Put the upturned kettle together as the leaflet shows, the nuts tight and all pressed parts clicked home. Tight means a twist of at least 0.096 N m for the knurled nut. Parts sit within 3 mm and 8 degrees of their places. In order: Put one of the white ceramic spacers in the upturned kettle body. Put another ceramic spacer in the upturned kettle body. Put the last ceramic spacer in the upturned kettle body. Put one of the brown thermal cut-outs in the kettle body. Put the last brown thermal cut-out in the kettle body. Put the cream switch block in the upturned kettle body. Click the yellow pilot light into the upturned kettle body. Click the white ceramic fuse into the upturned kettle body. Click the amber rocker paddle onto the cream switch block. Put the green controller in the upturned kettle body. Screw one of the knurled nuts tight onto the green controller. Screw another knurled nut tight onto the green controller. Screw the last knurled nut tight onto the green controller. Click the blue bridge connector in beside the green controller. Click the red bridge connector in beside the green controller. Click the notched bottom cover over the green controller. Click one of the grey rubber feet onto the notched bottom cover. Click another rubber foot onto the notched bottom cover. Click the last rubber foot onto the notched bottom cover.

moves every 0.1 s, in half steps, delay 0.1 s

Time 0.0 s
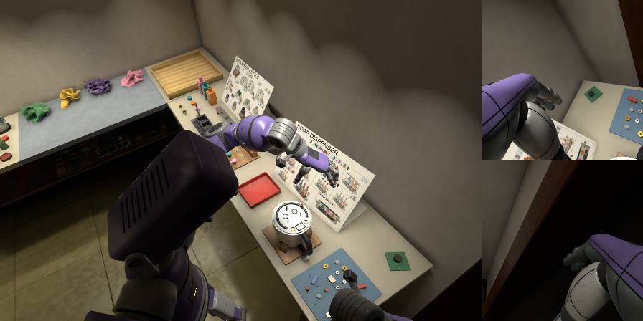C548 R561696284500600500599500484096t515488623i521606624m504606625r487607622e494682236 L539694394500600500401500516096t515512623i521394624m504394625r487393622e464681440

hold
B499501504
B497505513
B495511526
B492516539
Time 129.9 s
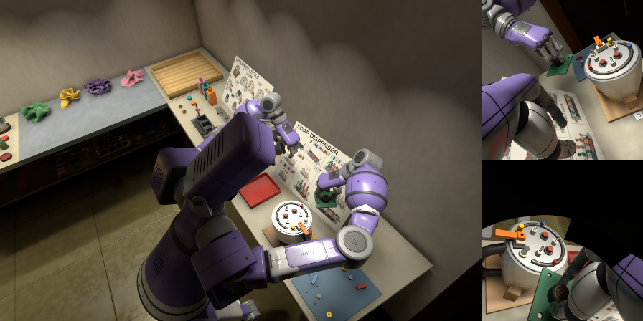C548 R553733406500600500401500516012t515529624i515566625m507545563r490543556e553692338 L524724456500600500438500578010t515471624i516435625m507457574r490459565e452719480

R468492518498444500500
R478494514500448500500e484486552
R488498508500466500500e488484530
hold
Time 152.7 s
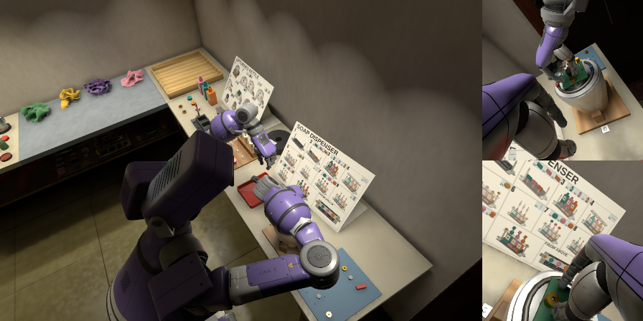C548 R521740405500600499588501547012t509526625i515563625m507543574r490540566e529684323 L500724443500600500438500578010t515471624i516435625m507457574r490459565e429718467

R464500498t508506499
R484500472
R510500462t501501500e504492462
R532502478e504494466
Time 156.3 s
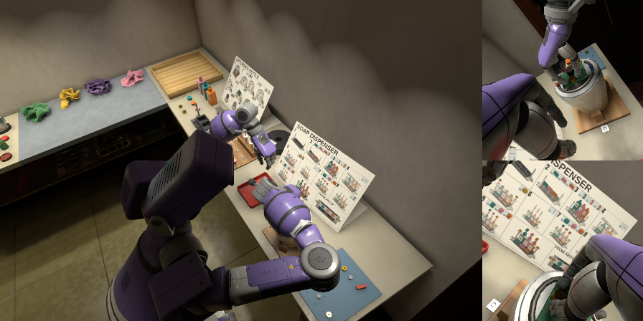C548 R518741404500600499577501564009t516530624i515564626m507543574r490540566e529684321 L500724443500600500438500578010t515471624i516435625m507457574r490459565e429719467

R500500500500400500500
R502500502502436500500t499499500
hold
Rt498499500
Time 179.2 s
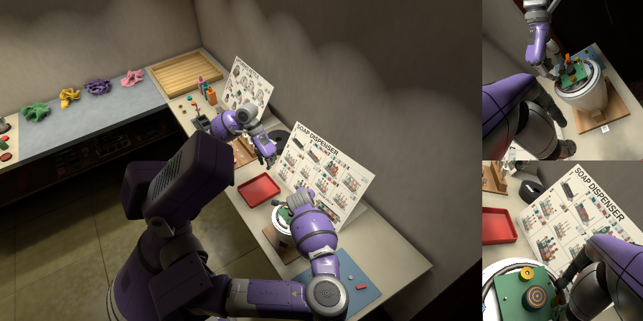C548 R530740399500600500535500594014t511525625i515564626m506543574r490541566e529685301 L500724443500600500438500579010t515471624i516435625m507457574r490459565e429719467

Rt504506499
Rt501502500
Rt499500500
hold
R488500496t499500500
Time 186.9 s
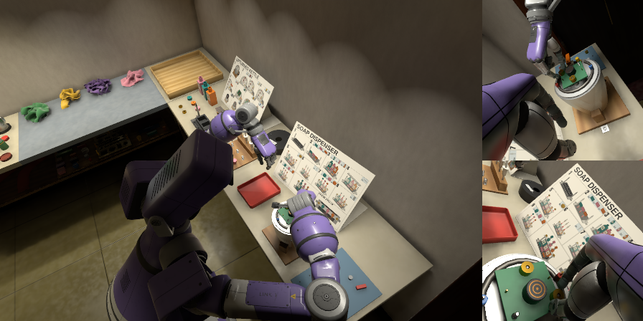C548 R530740397500600500535500594008t516530624i516564626m506543574r490541566e528684299 L500724443500600500438500578010t515471624i516435625m507457574r490459565e428718467

R502502500500454500500t499500500
R500502500500430500500
R500502500500414500500
R500502502500412500500
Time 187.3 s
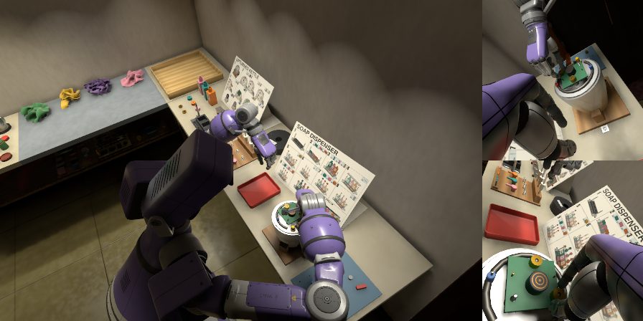C548 R530740397500600500498500600008t515530624i516564626m506543574r490541566e528686299 L500724443500600500438500578010t515471624i516435625m507457574r490459565e428718467

R500504502500406500500t500499500
R500502502500406500500
R498500500502432502500
R498500500500468502500
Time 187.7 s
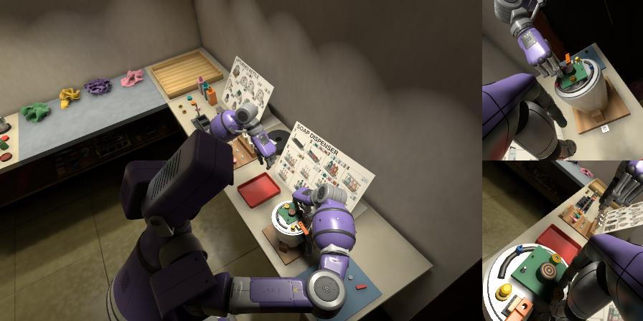C548 R531740397500600500438500578009t515529624i516564626m506543574r490541566e530693308 L500724443500600500438500578010t515471624i516435625m507457574r490459565e428718467

hold
hold
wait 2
Rt500504500i500496500
R500502500500504498500t500505500i500495500
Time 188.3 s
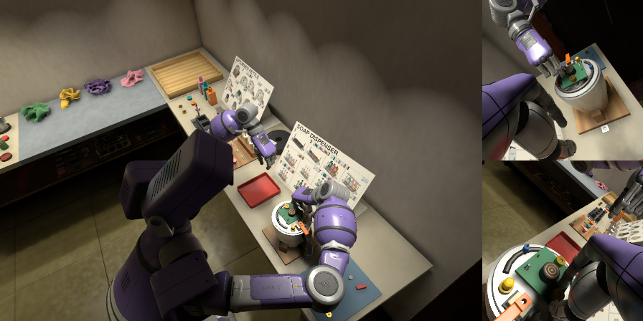C548 R530741397499600500432500574009t515529624i516564626m506543574r490541566e530694311 L500724443500600500438500578010t515471624i516435625m507457574r490459565e428718467

R500502500500524498500t500505500i500494500e500488478
R500500500500546500500t500500499i501494500
R500500498500556500500t500506498i500495498
R500502498500558500500t502515495i502488495m500500498r500500498
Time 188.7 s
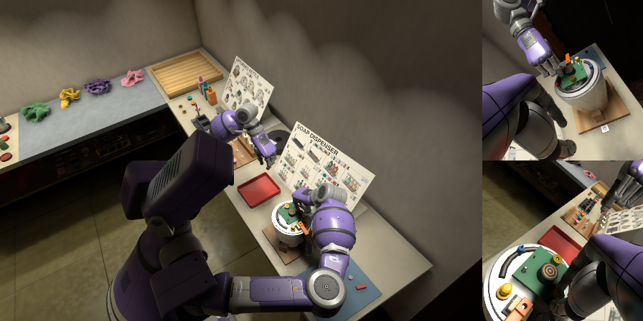C548 R530741397500600500446500584005t515531625i516560626m506543574r490541566e530692307 L500724443500600500438500578010t515471624i516435625m507457574r490459565e429718467

R500502498500558500500t503523492i503480491m500500497r500500497
R500500500502554500500t504524492i504478491e496474476
R500500500502534500500m500500497r500500497
Rm500500497r500500497
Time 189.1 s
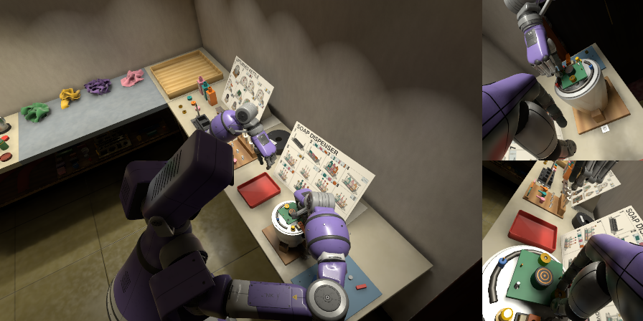C548 R530741397500600500483500599003t514533624i516558625m506543572r490541564e529688300 L500724443500600500438500578010t515471624i516435625m507457574r490459565e429719467

Rm500500497
Rm500500497r500500497
R498500500500504500500
R500500500500520500500m500500497r500501497
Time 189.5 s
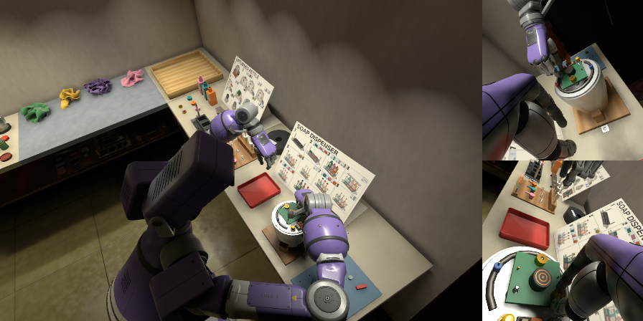C548 R530741397500600500489500599003t514533624i517559625m506544568r490541560e529687299 L500724443500600500438500578010t515471624i516435625m507457574r490459565e429719468

R500500502500534500500
R500500502500526500500t506523492m500500497r500501498
hold
R500500500500502500500t508523491m500501498r500501498
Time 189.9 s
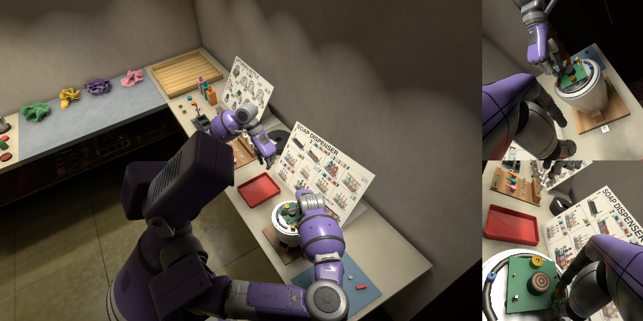C548 R530741397500600500506500600003t512533624i517558625m506544565r490542557e528686299 L500724443500600500438500578010t515471624i516435625m507457574r490459565e429719468

hold
hold
R500500500500510500500
R500500500500518500500
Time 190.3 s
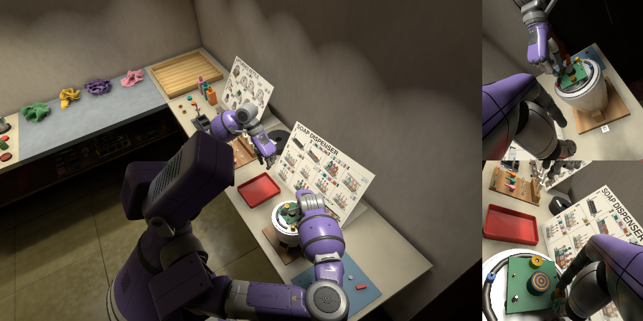C548 R530741397500600500507500600003t513533624i517558625m506545564r490543555e528686298 L500724443500600500438500578010t515471624i516435625m507457574r490459565e429719468

R500500500500514500500t509523492i503479491m500500499
hold
hold
R500500502498510500500
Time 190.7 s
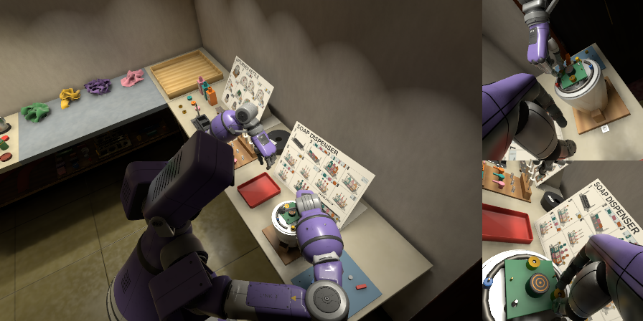C548 R530741397500600501515499599003t513533624i518558626m506545563r490543555e528685298 L500724443500600500438500578010t515471624i516435625m507457574r490459565e429719468

R500500502498518500500
R498500500500514500500t510524491e498488500
hold
R498500500500502500500
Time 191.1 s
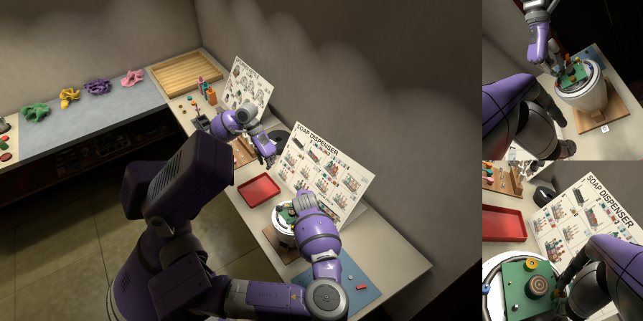C548 R530741397500600500523500597003t513533624i518558626m506545563r490543555e528684299 L500724443500600500438500578010t515471624i516435625m507457574r490459565e429718467

hold
hold
R500500502500510500500
R500500502500518500500t512524491
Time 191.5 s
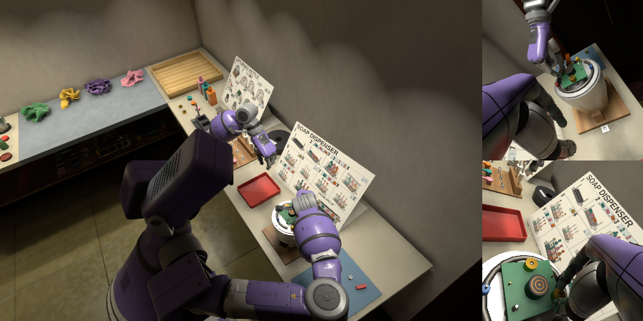C548 R530741397500600500524500597003t513533624i518558626m506545563r490543555e528683299 L500724443500600500438500578010t515471624i516435625m507457574r490459565e428718467

R498500502500514500500
hold
hold
R498500502500520500500
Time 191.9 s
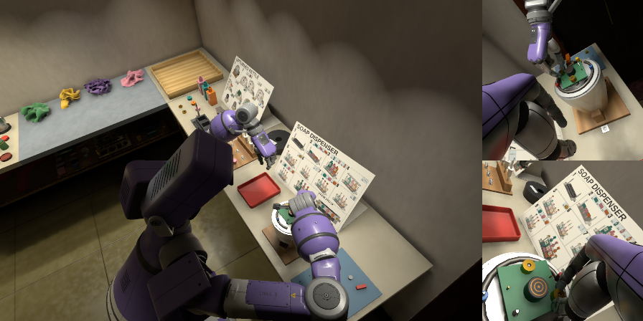C548 R531741397500600500532500595003t514533624i518558626m506545563r490543555e528683299 L500724443500600500438500578010t515471624i516435625m507457574r490459565e428718467

R498500502500536500500
R498500502500530500500
Rt513524491
hold
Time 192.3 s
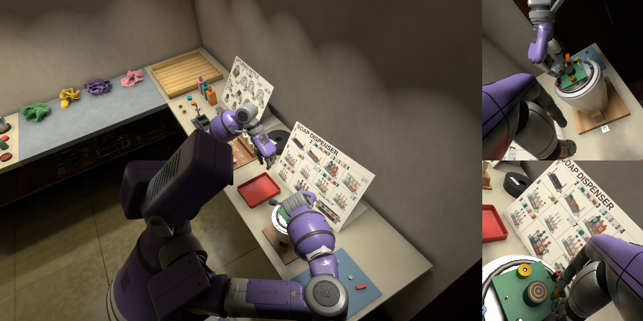C548 R531741397500600500547500588003t513533624i518558626m506545563r490543555e528683301 L500724443500600500438500578010t515471624i516435625m507457574r490459565e428718467

hold
R498500502500520500500
R500500502500536500500
R500500502500530500500
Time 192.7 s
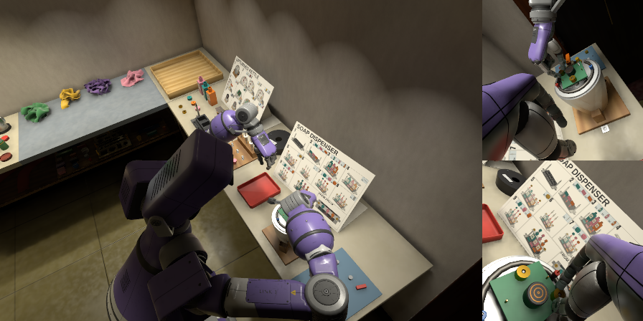C548 R531741397500600500555500584004t513533624i518558626m506545563r490543555e529683301 L500724443500600500438500578010t515471624i516435625m507457574r490459565e428718467

hold
hold
hold
R502500500500522498500e502494514
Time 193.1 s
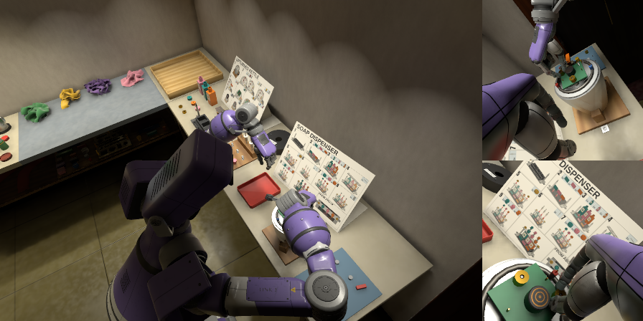C548 R530741397500600500562500579001t521534624i518557625m506545563r490543555e529683303 L500724443500600500438500578010t515471624i516435625m507457574r490459565e428718467

R502500500500538498500t502521492
R502500500500528500500
R502500500500512500500
hold
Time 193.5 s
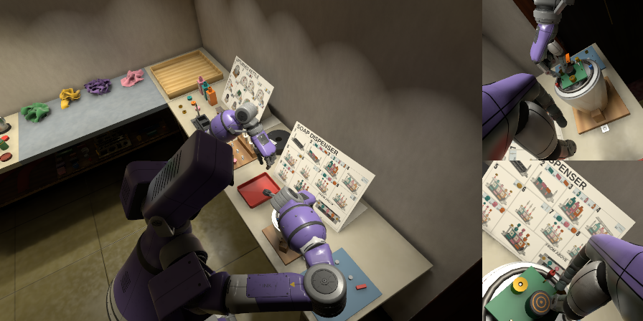C548 R530741397500600501574500567002t519534624i518557625m506545563r490543555e529682307 L500724443500600500438500578010t515471624i516435625m507457574r490459565e429719468

hold
R504500498498494500500t504517494i501484493
R504500498498480500500t502506498i500495498
R504500498498450500500t500499500i500501500e496498468
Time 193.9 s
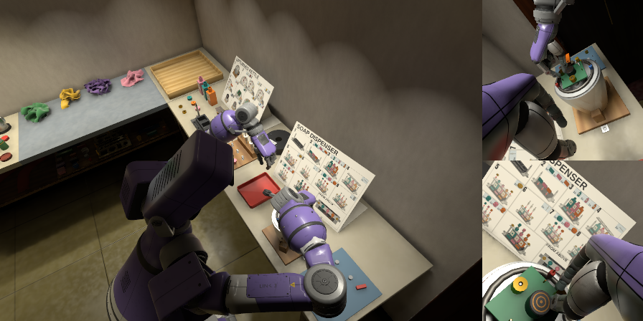C548 R530741397500600500572500569002t520534624i518557625m506545563r490543555e529682306 L500724443500600500438500578010t515471624i516435625m507457574r490459565e429719467

R502500498500422500500t499499500i500501500e492488462
R502500498500410500500t498498500i500501500
R504500498502410500500t498498500i500502500
R504502500502414500500t498497500i500503500
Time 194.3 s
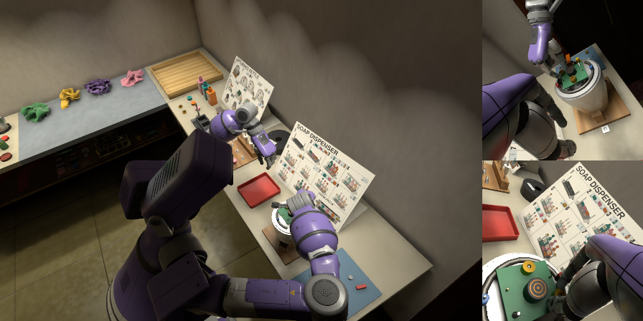C548 R530741397500600499527501596006t520531625i518560626m506545563r490543555e528681300 L500724443500600500438500578010t515471624i516435625m507457574r490459565e428718467

R502500502502414500500t499497500e506546508
R500500502500410500500t500498500e510576530
R498500500500412502500t499500500m500499503r500499503
R500500500502442502500i499501500m500499504
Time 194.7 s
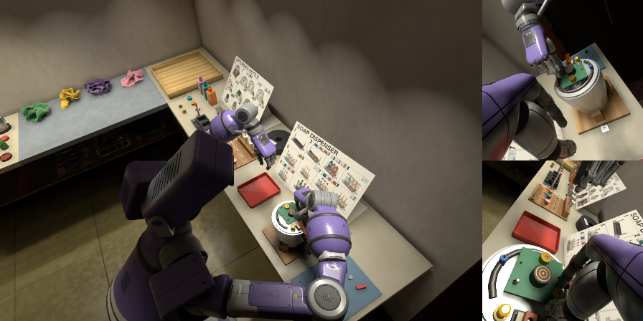C548 R531741397500600499465501594010t519529625i518563626m506545563r490543555e529690302 L500724443500600500438500578010t515471624i516435625m507457574r490459565e429719467

R500500500502478500500m500499504r500499504
Rt498500500i498501500m500500505r500499505
Rt498500500m500500502r500499505
Rt498500500m500500502r500499505
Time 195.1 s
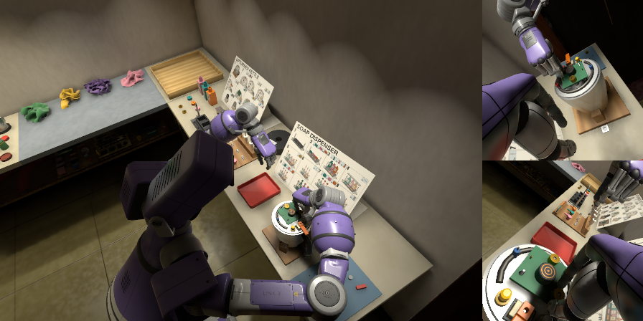C548 R530741397500600501449500586009t517529625i516564626m506543569r490541561e530695306 L500724443500600500438500578010t515471624i516435625m507457574r490459565e429719468

Rm500500502
R502500500r500500502
Rm500500502
R502500500m500500502
Rm500500502
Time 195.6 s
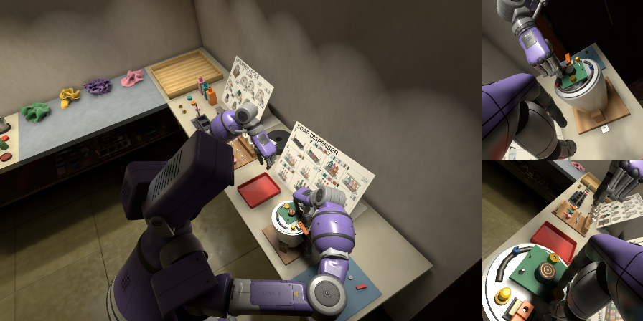C548 R531741397500600500450500586009t516529625i516564626m506543571r490540565e530695306 L500724443500600500438500578010t515471624i516435625m507457574r490459565e429719467

Rm500500502
Rm500500502
Rt499506500i500494500r500500501
hold
R498500500498512500500t499506500i500494500
R498500500498534500500t500505498i501494498
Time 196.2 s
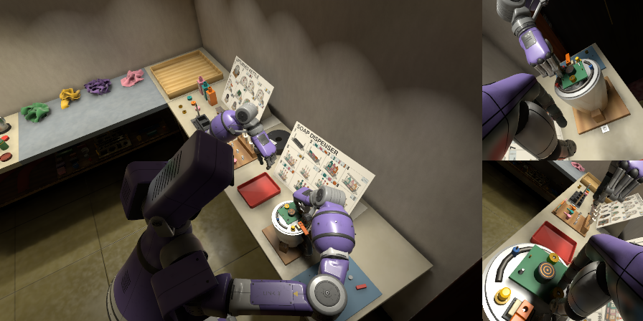C548 R531741397500600500450500587005t515532625i515561626m506543574r490540566e530695306 L500724443500600500438500578010t515471624i516435625m507457574r490459565e429719467

R500500500500552500500t502516494i503485494m500501498r500500498
R500500500502558500500t504525490i505476489m500500497r500500497
R500500500502558500500t505528489i504474488m500500497
R498498500500558500500t506527489i505475489m500500497r500500497
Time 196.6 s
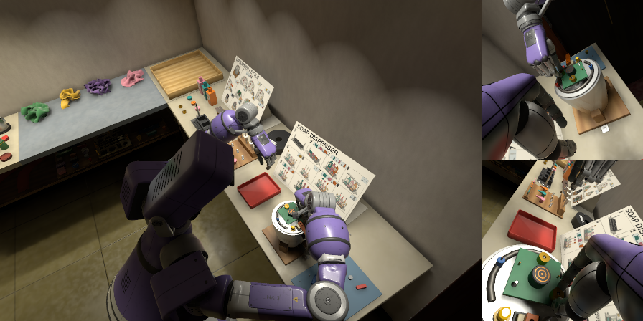C548 R531741397500600500484500599002t513534624i516558625m506544572r490540564e529692301 L500724443500600500438500578010t515471624i516435625m507457574r490459565e429719467

R496498500500544500500t507526489m500500497r500500497
R496498500500522500500m500500497
R496498500500506500500t510526489m500500497r500500497
hold
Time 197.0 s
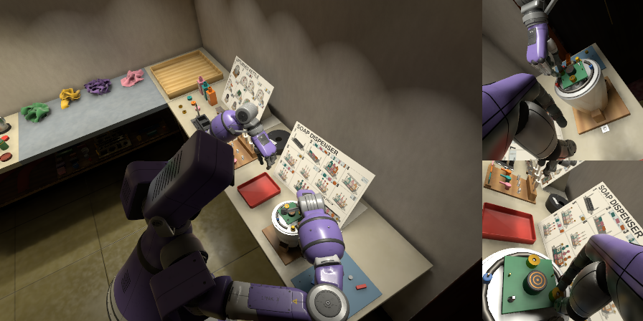C548 R531741397500600500510500600000t510535623i516558625m506544568r490540561e529690298 L500724443500600500438500578010t515471624i516435625m507457574r490459565e429719467

Rt511525489m500500497r500501497
R496498500500510500500
R496498500500528500500t512525489m500500497r500501498
R496498502500532500500
